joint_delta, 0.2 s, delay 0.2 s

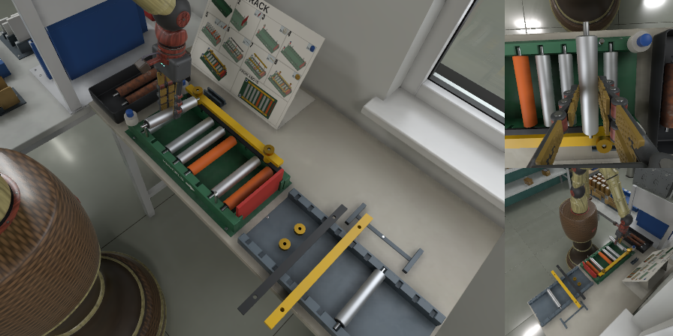R joints 10 16 35 93 0 44 1, 522 -81 930, -15 3 -99, 18 98 0, 29. Torso joints 263. Camera 58 -618 1694, 48 27 -84, 57 -82 6

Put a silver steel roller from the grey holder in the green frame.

R500530517489500464500489
